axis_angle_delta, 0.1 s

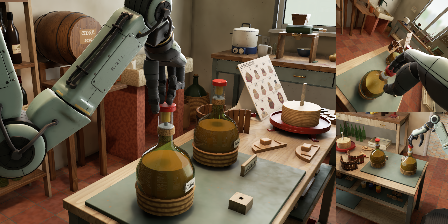R 487 -74 326, 3 2 -100, 95 30 4, 52, tips 20 21 149, 31 92 152, 8 92 151, -13 49 79. Base. Camera -142 -543 559, 77 55 -31, 58 -81 1

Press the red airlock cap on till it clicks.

position: -0.4 -1.1 1.1; rotation: -0.43 0.90 -0.05 2.0; gripper: 5.5; thumb: 0.0 0.0 0.0; index: 0.0 0.2 -0.1; middle: 0.0 0.3 0.1; ring: 0.0 0.0 0.0
base: 0.0 0.0 0.0
